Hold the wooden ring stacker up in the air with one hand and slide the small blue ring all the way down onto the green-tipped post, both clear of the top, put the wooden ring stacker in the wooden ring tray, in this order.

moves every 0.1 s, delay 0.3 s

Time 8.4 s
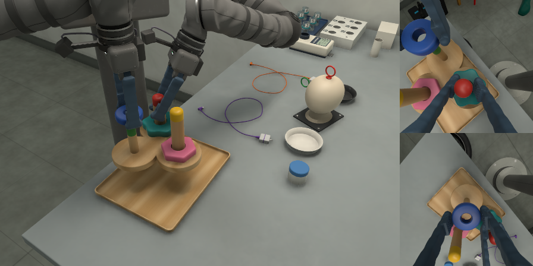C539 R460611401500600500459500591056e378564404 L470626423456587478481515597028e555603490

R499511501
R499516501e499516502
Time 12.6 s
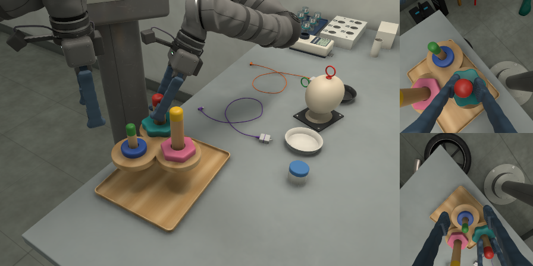C539 R442607398500600500459500591069e361562405 L470626423456587477481516597028e555603490

L501538499e494520516
L501536499
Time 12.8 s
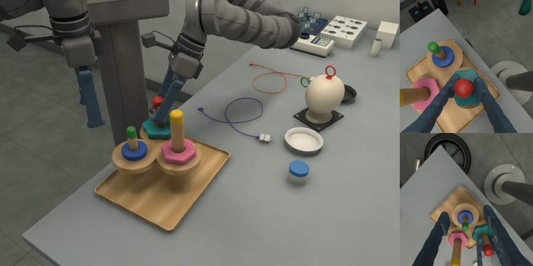C539 R442607398500600500459500591069e361562405 L470629423456587477481516597028e555604491

L500531500
L500522500
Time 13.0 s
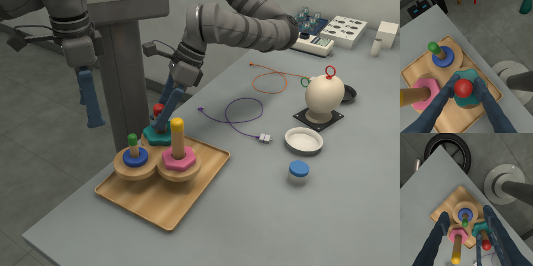C539 R442607398500600500459500591069e361562405 L470635422456587477481516597028e554606493

L500514501
hold
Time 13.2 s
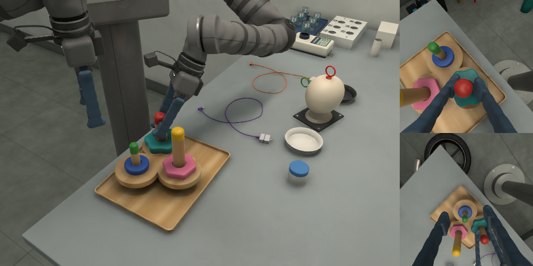C539 R442607398500600500459500591069e361562405 L470641422456587477481516597028e553609495

hold
hold
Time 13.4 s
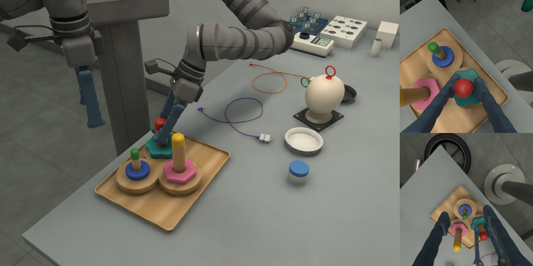C539 R442607398500600500459500591069e361562405 L470645422456587477481516597028e552612497

L500499500
hold
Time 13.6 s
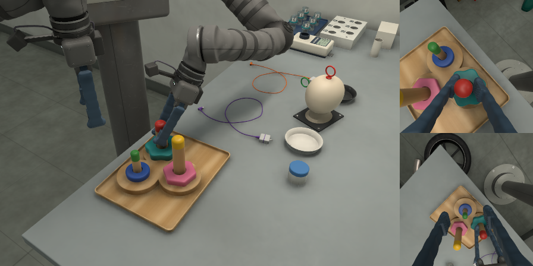C539 R442607398500600500459500591069e361562405 L470645422456587477481516597028e552612497

hold
hold
L500499500499500500500
hold
hold
hold
L500499500499500500534
L500500500500500500500
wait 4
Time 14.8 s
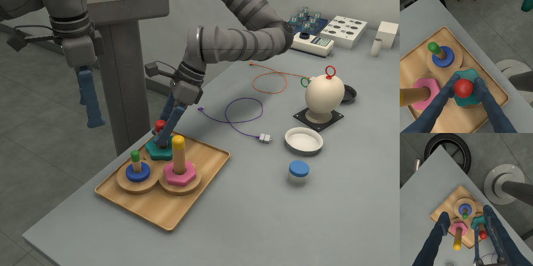C539 R442607398500600500459500591069e361562405 L470645422456587477481516597028e552612497

hold
L501497501
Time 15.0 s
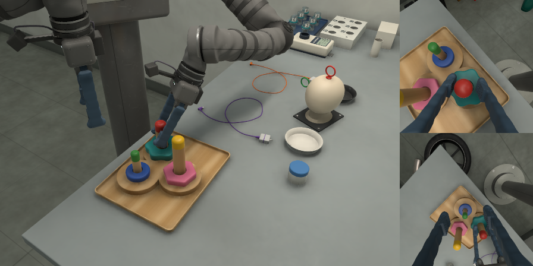C539 R442607398500600500459500591069e361562405 L470645422456587477481516597054e552612497

L502491501499500500500
L505478502
L508462504
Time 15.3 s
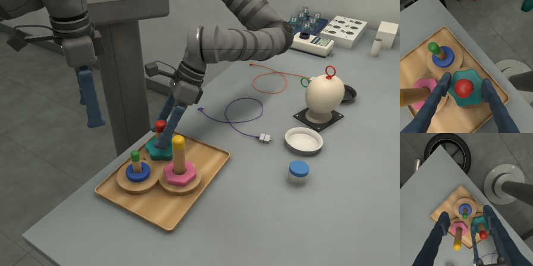C539 R442607398500600500459500591069e361562405 L470645422456587477481516597062e552612497

L512447507
L516436511e518469492
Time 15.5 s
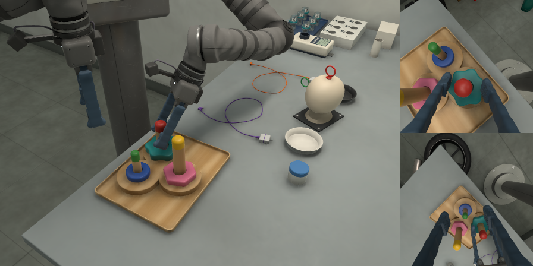C539 R442607398500600500459500591069e361562405 L471644423456587477481516597062e552611497

L520434515e519467495
L523436518e520467499
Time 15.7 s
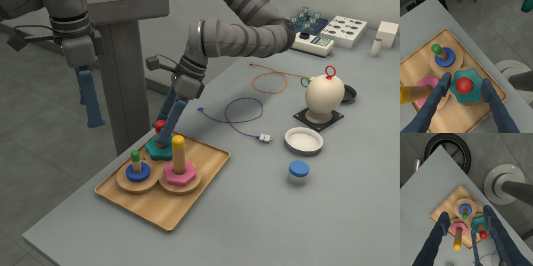C539 R442607398500600500459500591069e361562405 L472640423456587476481516597062e554609497

L521447517
L517460514
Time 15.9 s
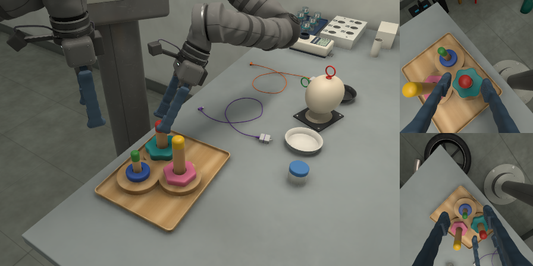C539 R442607398500600500459500591069e361562405 L474628425456587476481517597062e558602495

L511475510
L506487505
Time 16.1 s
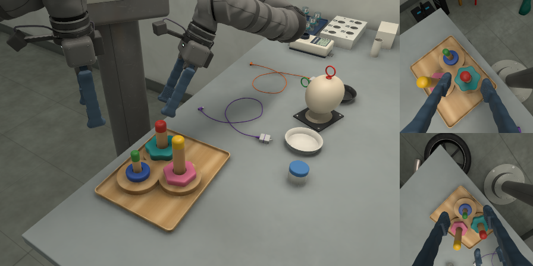C539 R442607398500600500459500591069e361562405 L477621427456587476480517597062e560600495

hold
hold
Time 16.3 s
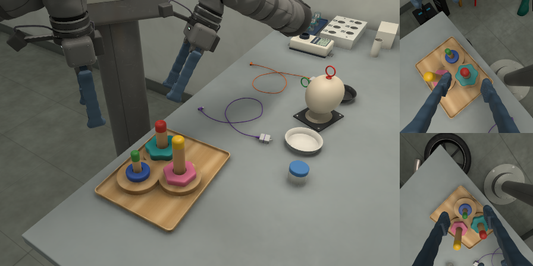C539 R442607398500600500459500591069e361562405 L481612430456587476481517597062e563594496

hold
L500500500
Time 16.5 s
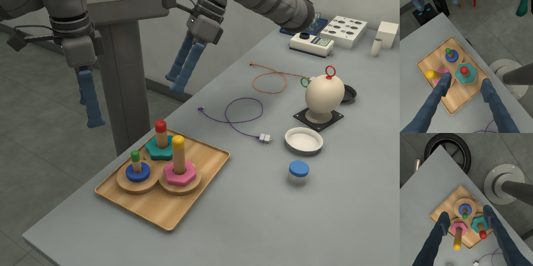C539 R442607398500600500459500591069e361562405 L481610430456587476481517597062e564594496

hold
hold
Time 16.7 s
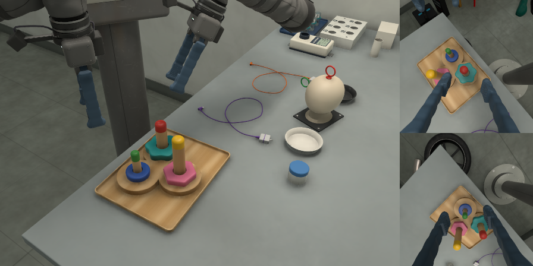C539 R442607398500600500459500591069e361562405 L482610430456587476481517597062e564593496

hold
hold
